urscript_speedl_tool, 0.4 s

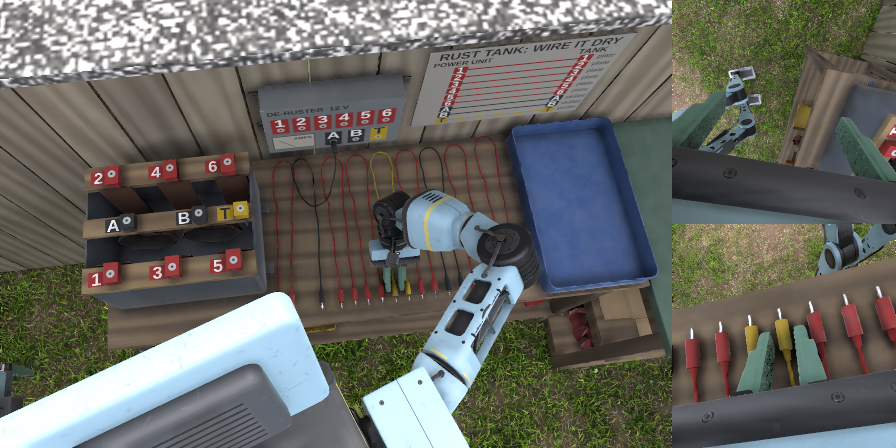R 150 1297 282, 7 76 -65, -99 -1 -12, 22. L -521 973 -3, 1 100 0, -9 0 100, 110. Base. Camera 2075, 1 95 32, 100 -1 0

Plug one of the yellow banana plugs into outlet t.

speedl(in_tool([0.000, 0.000, 0.001, 0.02, 0.00, 0.01]), a=5) # right
rq_move(255) # right
speedl(in_tool([0.000, 0.000, 0.000, 0.00, 0.00, 0.00]), a=5) # left
rq_move(0) # left
set_base([0.000, 0.000, 0.000])
